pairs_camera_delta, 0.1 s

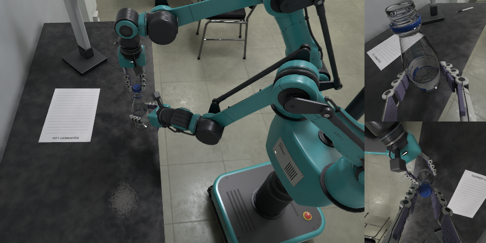R -166 -131 976, -4 58 81, -99 8 -10, 30. L -170 -40 1102, -66 -13 74, 64 -61 47, 70. Camera 976, 4 -58 -81

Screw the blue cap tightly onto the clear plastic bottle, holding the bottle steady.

R: position x=+1 y=+1 z=+2 rotation rx=+1.3 ry=-19.2 rz=-26.2 grip=-10 | L: position x=-2 y=-1 z=+2 grip=-10
